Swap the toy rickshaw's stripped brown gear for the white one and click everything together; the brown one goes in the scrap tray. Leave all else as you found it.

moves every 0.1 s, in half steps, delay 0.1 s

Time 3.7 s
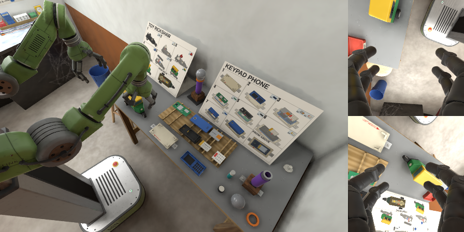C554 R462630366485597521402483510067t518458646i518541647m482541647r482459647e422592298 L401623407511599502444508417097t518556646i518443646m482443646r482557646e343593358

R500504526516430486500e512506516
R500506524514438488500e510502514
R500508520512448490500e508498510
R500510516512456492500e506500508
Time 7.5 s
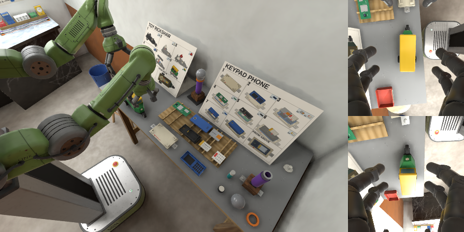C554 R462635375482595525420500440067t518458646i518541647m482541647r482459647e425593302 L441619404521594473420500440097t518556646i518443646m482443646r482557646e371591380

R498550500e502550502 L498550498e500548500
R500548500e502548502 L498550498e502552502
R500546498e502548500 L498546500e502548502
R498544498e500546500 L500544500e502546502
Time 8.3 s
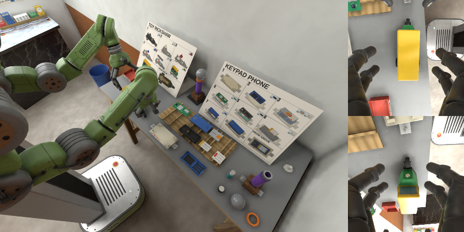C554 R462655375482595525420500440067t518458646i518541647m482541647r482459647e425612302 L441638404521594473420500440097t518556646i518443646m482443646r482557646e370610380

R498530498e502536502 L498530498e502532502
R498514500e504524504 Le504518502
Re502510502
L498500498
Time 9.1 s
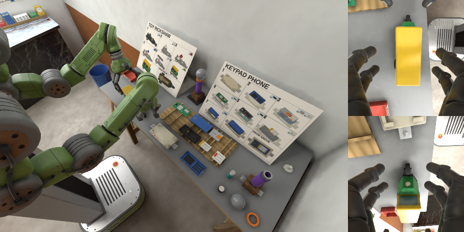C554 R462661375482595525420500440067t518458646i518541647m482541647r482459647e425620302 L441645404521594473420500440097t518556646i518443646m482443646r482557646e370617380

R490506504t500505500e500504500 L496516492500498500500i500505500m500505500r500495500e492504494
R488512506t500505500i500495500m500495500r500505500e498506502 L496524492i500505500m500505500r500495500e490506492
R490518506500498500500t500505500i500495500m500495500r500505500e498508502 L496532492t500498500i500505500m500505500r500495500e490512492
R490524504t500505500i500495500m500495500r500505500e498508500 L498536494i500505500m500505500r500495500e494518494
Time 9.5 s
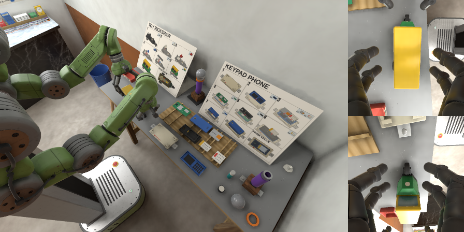C554 R461662376482595525420500440057t518463647i518537647m482537647r482463647e425621302 L440648403521594473420500440087t518551646i518448646m482448646r482552646e369618378

R494526504t500505500i500495500m500495500r500505500 L498538496t500498500i500505500m500505500r500495500
R494528502t500505500i500494500m500494500r500506500 L498538498t500497500i500505500m500505500r500495500
R496528500t500505500i500494500m500494500r500506500 L500534498t500496500i500505500m500505500r500495500
R498528498t500505500i500494500m500494500r500506500 L498530498t500496500i500505500m500505500r500495500
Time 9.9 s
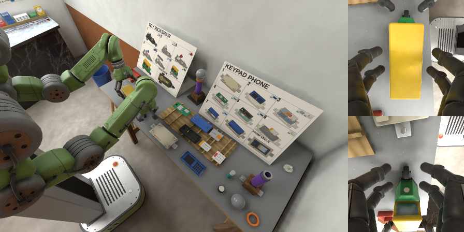C554 R460668377481595525420500439045t518470647i518531647m482531647r482469647e424623302 L440656402521594473420500440079t518549646i518454646m482454646r482546646e368622377

R498524498t500505500i500494500m500494500r500506500 L498520498t500496500i500505500m500505500r500495500
R498520500t500505500i500494500m500494500r500506500 L498512500t500496500i500505500m500505500r500495500
R498514498t500505500i500494500m500494500r500506500 L500506500t500495500i500505500m500505500r500495500
R498508498t500505500i500494500m500494500r500506500 Lt500495500i500505500m500505500r500495500
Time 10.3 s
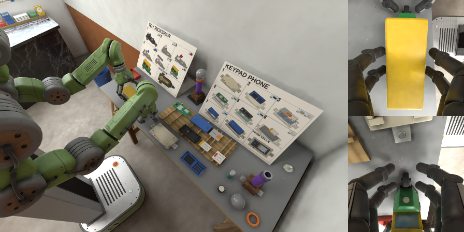C554 R459673377481595525420500439031t518476647i518523647m482523647r482477647e424625302 L440661402521594473420500439068t518544646i518460646m482460646r482540646e367625377

Rt500505500i500494500m500494500r500506500 Lt500495500i500505500m500505500r500495500
Rt500505500i500494500m500494500r500506500 Lt500495500i500505500m500505500r500495500
R500500500t500505500i500494499m500494499r500506499 Lt500495500i500500501m500501500r500501500
Rt500505500i500494499m500494499r500506499 Lt500495500i500499500m500499500r500501500
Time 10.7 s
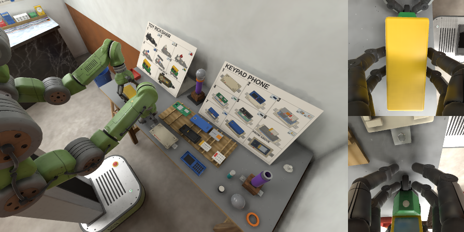C554 R459674377481595525420500439018t518483646i518516647m482516647r482484647e423625301 L440661402521594473420500439057t518538646i518464646m482465646r482536647e367625377

Rt500505500i500494500m500494500r500501500 Lt500495500i500509499m500508499r500491499
Rt500505500m500499500 Lt500482496i500529492m500529492r500471493
R498500498t500505500i500495500 Lt500470490i500545482m500545482r500456483
Rt500505500i500495500m500501499 Lt500466487i500549477m500549477r500452478
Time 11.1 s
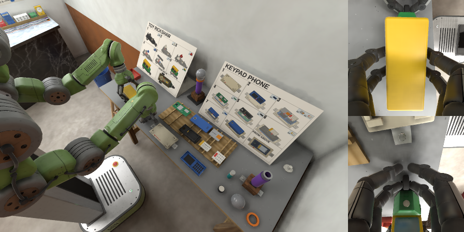C554 R459674377481595525420500439005t518489647i518510647m482513647r482485647e424625302 L440661402521594473420500439053t518535646i518466647m482466646r482535646e367625377

Rt500505500i500495500 L498496498m500548478
Rt500503499i500495498m500493498r500507498 L498494498
Rt500504497i500492495m500489496r500510496 L498490498
Rt500501498i500496497m500493498r500506498 L498488498
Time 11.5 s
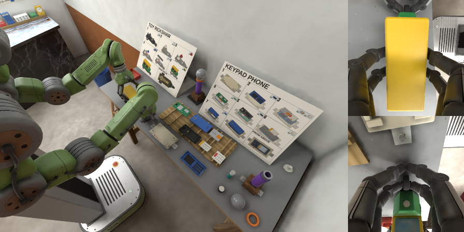C554 R459675377481595525420500439000t518493647i518506647m482514646r482486647e424625301 L440661402521594473420500439051t518534646i518467646m482467646r482534646e367625377

Rt500503499i500495498m500494499r500506498 L500486500500500500500
L500488500
L500486498
Rm500494498 L498486498
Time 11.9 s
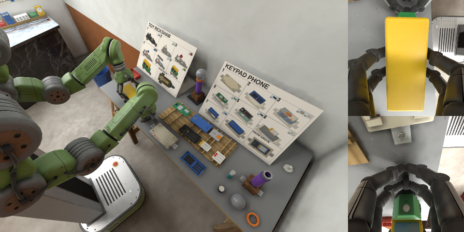C554 R459674377481595525420500439000t518493646i518506646m482511646r482487646e424625301 L440659402521594473420500439051t518534646i518467646m482467646r482534646e367624377

L498490498
hold
hold
Ri500496498 L500486500
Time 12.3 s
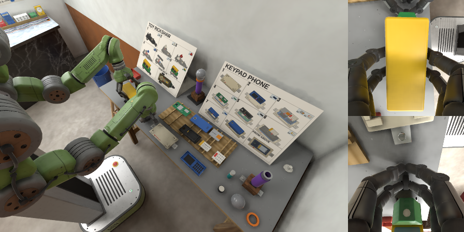C554 R459674377481595525420500439000t518493647i518506646m482511646r482487646e424625302 L440657402521594473420500439051t518534646i518467646m482467646r482534646e367623377

L500474500
L498462500
L502458500
L522462508
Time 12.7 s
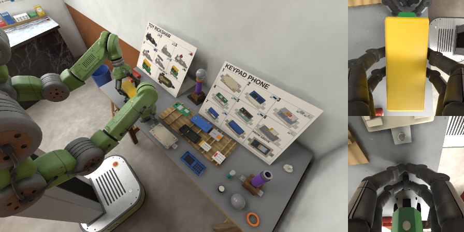C554 R459674377481595525420500439000t518493647i518506646m482511646r482487646e424625302 L440651402521594473421500439051t518534646i518467646m482467646r482534646e368620378

L546476520
Rt500502498 L570488540
L580498558
Rt500502499 L564508580e564484558
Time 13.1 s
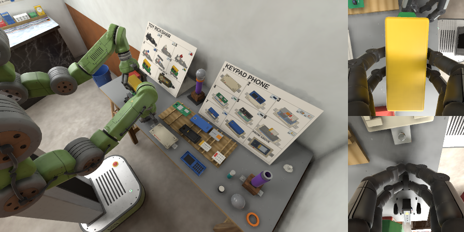C554 R459674377481595525420500439000t518493646i518506646m482511646r482487647e424625302 L451647408520594472420499440051t518534646i518467646m482467646r482534646e377616384

L536518594e542484556
L508534598
L490548590502500496500
L484560566
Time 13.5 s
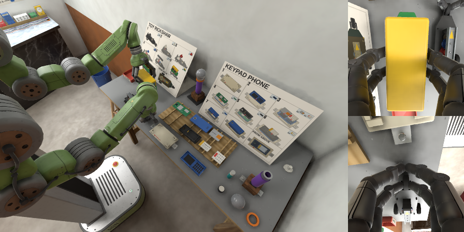C554 R459674377481595525420500439000t518493646i518506646m482511646r482488646e423625301 L458653427520594472420499440051t518534646i518467646m482467646r482534646e388613395

L488562538
L494552514
L498536502
L498522500
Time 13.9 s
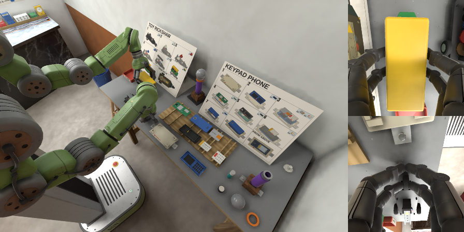C554 R459674377481595525420500439000t518493646i518506646m482511646r482488646e423625301 L456664435521594472420500440051t518533646i518467646m482467646r482534646e388617400

L498514498
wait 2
Lt500475492i500538486m500538486r500463487
Lt500491498i500514497m500514497r500486497
Lt500501500i500500501m500500501r500500501
Lt500501500i500499500m500499500r500501500
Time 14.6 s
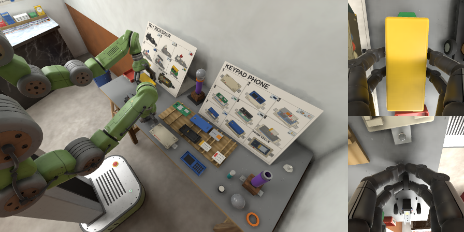C554 R459674377481595525420500439000t518493646i518506646m482511646r482488646e423625301 L456667435521594473420500440054t518535646i518465647m482465646r482535646e387619399

Lt500501500i500499500m500499500r500501500
L500500498t500502500i500499500m500499500r500501500
L500490498t500505500i500495500m500495500r500505500
L500478498t500509501i500490500m500490500r500510500
L498466498t500507501i500492500m500492500r500508500
L498458500t500503500i500496500m500496500r500504500
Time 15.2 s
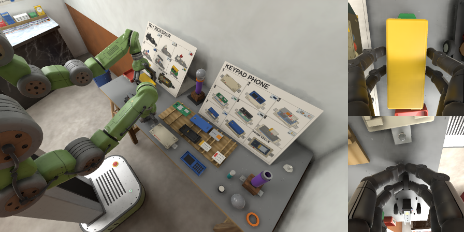C554 R459674377481595525420500439000t518493646i518506646m482511646r482488646e423625301 L456665435521594473420500440066t518541646i518459647m482459647r482541647e387618399

L498452500
L498450494
L490460478504500504500
L480474458510500508500
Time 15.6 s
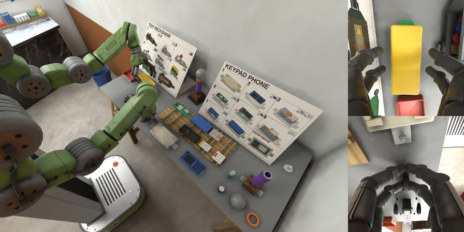C554 R459674377481595525420500439000t518493646i518506646m482511646r482488646e423625301 L456656434521594473420501440073t518544646i518455647m482456647r482545647e388614400

L470486436516500512500
L462494420518500516500
Re500502502 L458500412520500518500e460498430
L456504412522500520500
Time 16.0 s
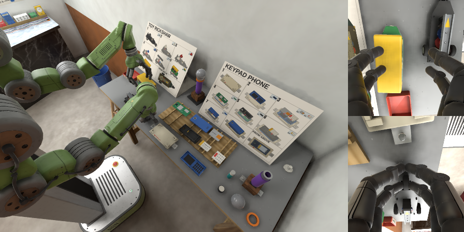C554 R459674377481595525420500439000t518493646i518506646m482511646r482488646e424625301 L450652423515597483420501439073t518544646i518455647m482456647r482545647e383615389

Re500502500 L458514416520500518500e456494440
Re500504500 L464526426516500516500e460502452
L476532448512500512500
L486532472
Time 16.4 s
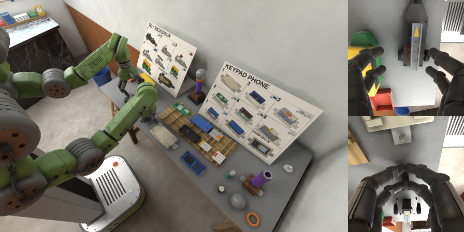C554 R459674377481595525420500439000t518493646i518506646m482511646r482487647e424625302 L441655406503600497421501439073t518544646i518455647m482456647r482545647e373615377

L494520490
L498508498
hold
hold
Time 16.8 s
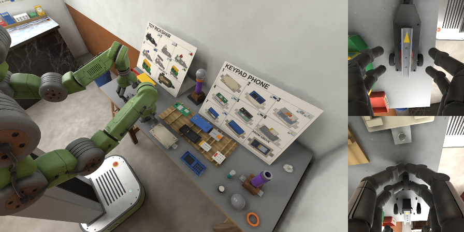C554 R459674377481595525420500439000t518493646i518506646m482511646r482487646e424626302 L440659403500600500421500439073t518544646i518455647m482456647r482545647e371617375

L498500498t500497500i500502500m500503500r500497500
Ri500497498 L498502498t500495500i500505500m500505500r500495500
L498504498t500495500r500495500
L498506500t500495500i500505500m500505500r500495500
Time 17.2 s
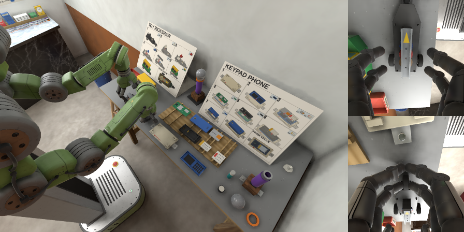C554 R459674377481595525420500439000t518493646i518506646m482511646r482487647e424626302 L439660403500600500421500439066t518541646i518458647m482459647r482542647e371618375

Rt500502499 L498508500t500495500i500505500m500505500r500495500
L498510500t500495500i500505500m500505500r500495500
Ri500496499 L498512498502498500500t500495500i500505500m500505500r500495500
L500512498t500495500i500505500m500505500r500495500
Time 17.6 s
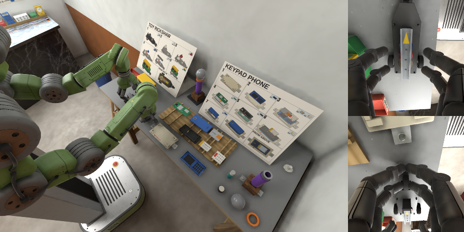C554 R459674377481595525420500439000t518493646i518506646m482511646r482487647e424626302 L439662403500600500421500439055t518534646i518464647m482464647r482536647e370619374

L500512500500500500500t500495500i500505500m500505500r500495500
L498512500t500495500i500506500m500505500r500495500
L498510498t500495500i500506500m500505500r500495500
L498508498t500495500i500506500m500505500r500495500
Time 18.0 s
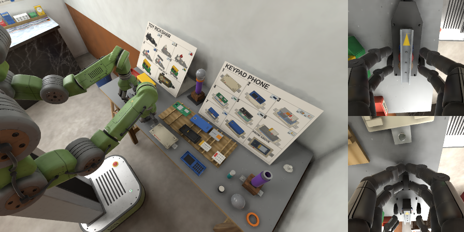C554 R459674377481595525420500439000t518493646i518506646m482511646r482487646e424626302 L439665403500600500421500439042t518528646i518470647m482470647r482530647e370620374

L500504500t500495500i500506500m500505500r500495500
L500502500t500495500i500506500m500505500r500495500
Lt500496500i500506500m500505500r500495500
Lt500496500i500506500m500505500r500495500
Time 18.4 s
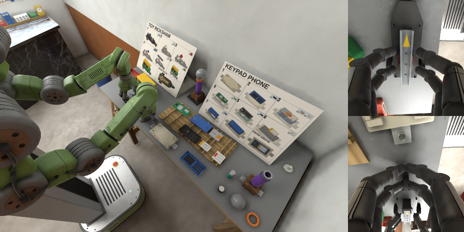C554 R459674377481595525420500439000t518493646i518506646m482511646r482487647e424626302 L439666403500600500421500439029t518522646i518477647m482476647r482524647e370621374

Lt500496500i500506500m500505500r500495500
Lt500496500i500506500m500505500r500495500
Lt500496500i500506500m500505500r500495500
Lt500496500i500501499m500506500r500495500
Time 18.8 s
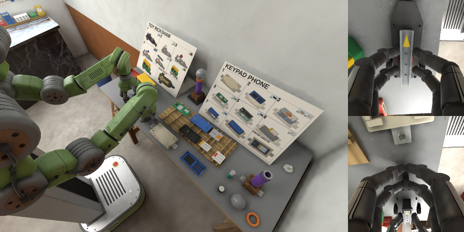C554 R459674377481595525420500439000t518493646i518506646m482511646r482487647e424626302 L439666403500600500421500439018t518517646i518483647m482482647r482518647e370621374

Lt500501500m500506500r500495500
Lt500494498i500512496m500509497r500491497
L498498500t500481491i500530486m500526486r500474487
L498494500498500498500t500470483i500543473m500540473r500460474
L498490500496500498500t500468481i500545469m500543470r500457470
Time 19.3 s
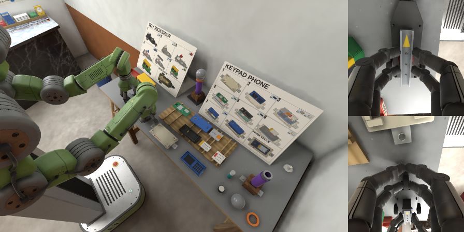C554 R459674377481595525420500439000t518493646i518506646m482511646r482488646e424626302 L439666403500600500421500439015t518516646i518485647m482485647r482516647e370621374

L500488500498500498500m500542471
L500490498
L498488498
L498486498502500502500
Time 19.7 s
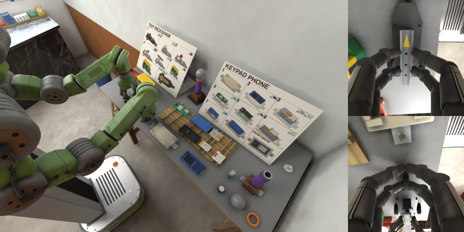C554 R459674377481595525420500439000t518493646i518506646m482511646r482487647e424626302 L439664403501600499421500439013t518515646i518486646m482486646r482515646e370620374

L500486500504500502500
hold
L498496498
L498498498500500502500
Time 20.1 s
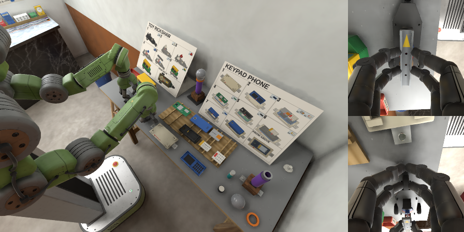C554 R459674377481595525420500439000t518493646i518506646m482511646r482487647e424626302 L439662403501600500421501439013t518515646i518486646m482486646r482515646e370619374

hold
hold
L492492512
L482486528
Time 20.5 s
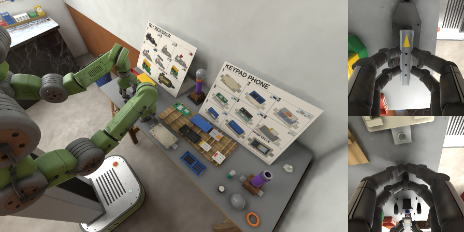C554 R459674377481595525420500439000t518493646i518506646m482511646r482487647e424626302 L439662403500600500421500439013t518515646i518486646m482486646r482515646e371619374

L470488552500500498500
L458494570
L454498580
L452500582500502500500
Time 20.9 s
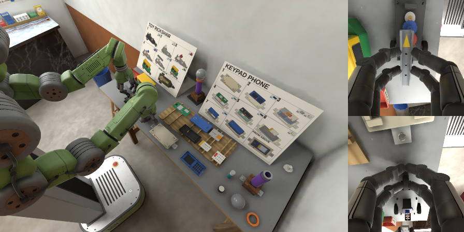C554 R459674377481595525420500439000t518493646i518506646m482511646r482487647e424626302 L434660413501600500421500439013t518515646i518486646m482486646r482515646e369618376

L454506580
L458514572
L470530548
Re500502500 L484542526e494512504
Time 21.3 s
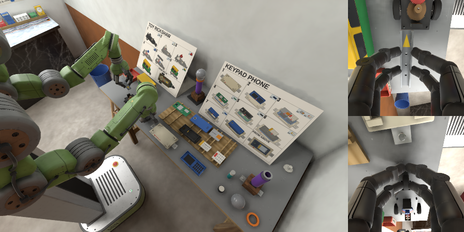C554 R459674377481595525420500439000t518493646i518506646m482511646r482487647e424626302 L425661430501600499420500440013t518515646i518486646m482486646r482515646e368618381

L494550508
L498552500
L500544498
L500534498
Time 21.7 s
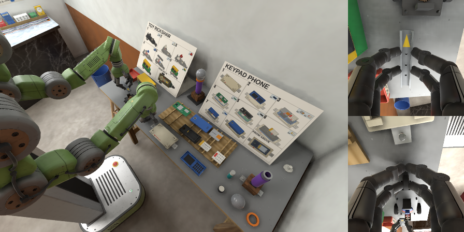C554 R459674377481595525420500439000t518493646i518506646m482511646r482487647e424626302 L422671433500600499420500440013t518514646i518486646m482486646r482515646e368621381

L500522498
L500514498500500498500
hold
L498500498
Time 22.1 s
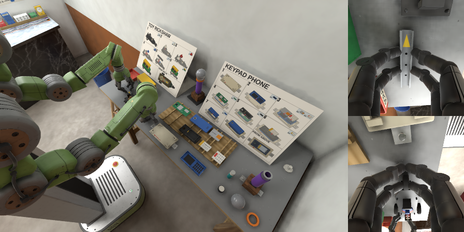C554 R459674377481595525420500439000t518493646i518506646m482511646r482487647e424626302 L423677433501600499420500440013t518514646i518486646m482486646r482515646e367624381

hold
hold
Lt500476488i500535480m500533481r500466481
Lt500491496i500513495m500513495r500487495
Lt500501500i500500501m500500501r500500501
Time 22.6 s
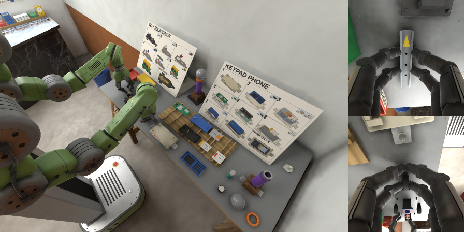C554 R459674377481595525420500439000t518493646i518506646m482511646r482487647e424626302 L423677433501600499420501440013t518515646i518485646m482486646r482515646e367624380

L500496498t500501500i500499500m500499500r500501500
L500480496t500501500i500499500m500499500r500501500
L504462492498500498500t500502500i500499499m500499499r500501499
L512444476494500494500t500505500i500494499m500495499r500505499
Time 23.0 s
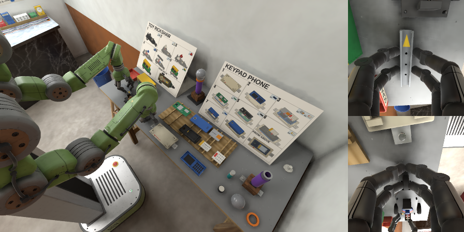C554 R459674377481595525420500439000t518493646i518506646m482511646r482487647e424626302 L423674433501600499420501439019t518517646i518483647m482483647r482517647e367623380

L524436456488500492500t500512500i500487499m500488499r500513499
L536442438482500488500t500512500i500487500m500487500r500514500
L542456426478500486500r500509500
Re500502500 L546472420476500484500e498498490
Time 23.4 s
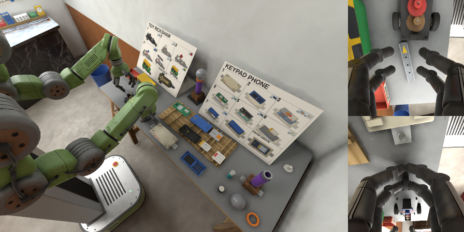C554 R459674377481595525420500439000t518493646i518506646m482511646r482487647e424626302 L429663423509599490420501439042t518530646i518471646m482472646r482529646e367619380

L548484416476500482500r500501500e498508490
Re500494500 L548494416476500482500e496520490
L546498420476500482500r500500501e498522490
Re500496500 L536500438480498486500e498522492
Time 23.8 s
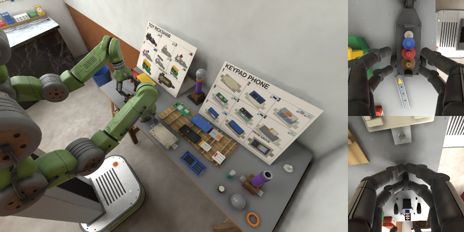C554 R459674377481595525420500439000t518493646i518506646m482511646r482487647e424626302 L439660405520595475421500439046t518531646i518469647m482469646r482531646e367621378

L524504456486498490500
L512502478492500494500
hold
L498502498
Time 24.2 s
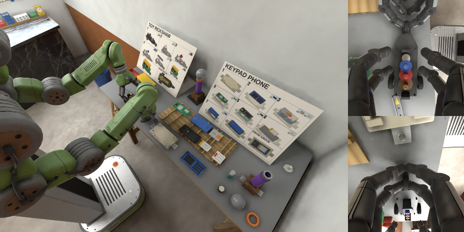C554 R459674377481595525420500439000t518493646i518506646m482511646r482487647e424625302 L444660398525591467421500439046t518531646i518469647m482469646r482531647e367624376

hold
L500500498
hold
L500500498t500496500i500505500m500504500r500495500
L498504498
L498510498t500496500i500505500m500504500r500494500
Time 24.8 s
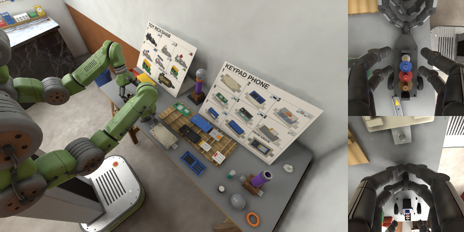C554 R459674377481595525420500439000t518493646i518506646m482511646r482487647e424625302 L444660397526591467421500439044t518530646i518470647m482470646r482530647e367625376

L498516498t500496500i500505500m500504500r500494500
L500520500500498498500t500496500i500505500m500504500r500494500
L500520500t500496500i500505500m500504500r500494500
L498516500t500496500i500505500m500504500r500494500
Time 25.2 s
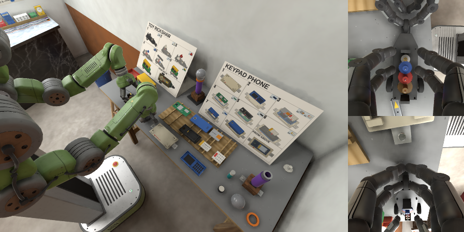C554 R459674377481595525420500439000t518493646i518506646m482511646r482487647e424625302 L444664397526591467421500439032t518525646i518476647m482475646r482523647e366626376

L498514498t500496500i500505500m500504500r500494500
L500508498t500496501i500505500m500504501r500494500
Lt500496501i500505500m500504501r500494500
Lt500495500i500505500m500505500r500494500
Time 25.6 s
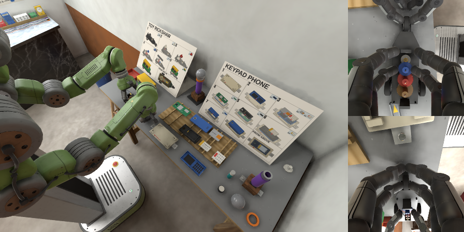C554 R459674377481595525420500439000t518493646i518506646m482511646r482487647e424625302 L444667397527590467421500438021t518520646i518482647m482480646r482516647e365628376

Lt500494500i500505500m500506500r500494500
Lt500494500i500505500m500506500r500499499
Lt500495500i500505500m500506500
Lt500494500i500505500m500501499
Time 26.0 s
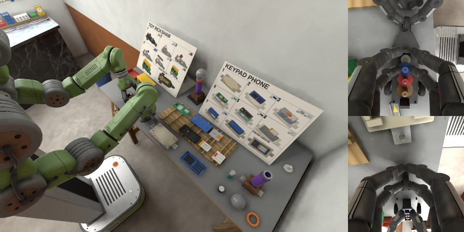C554 R459674377481595525420500439000t518493646i518506646m482511646r482487647e424625302 L444666397526591467421500438009t518513647i518488647m482484647r482514648e365627376

Lt500494500i500505500
L498500498t500495500i500505500
L498498498t500496497i500507496m500511496r500490496
L498494500t500489493i500517490m500522491r500480491
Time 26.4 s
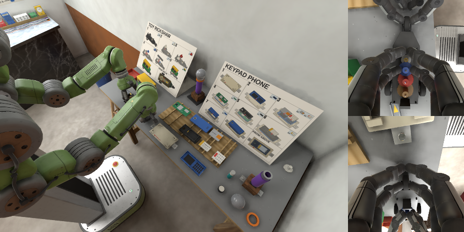C554 R459674377481595525420500439000t518493646i518506646m482511646r482487647e424625302 L444666397526591467421500438000t518506647i518493647m482485647r482515647e365628376

L500486500t500495496i500509495m500514495r500488495
L500476498t500499499i500502499m500508498r500493498
L498464498t500500499i500501500
L498460500i500501499
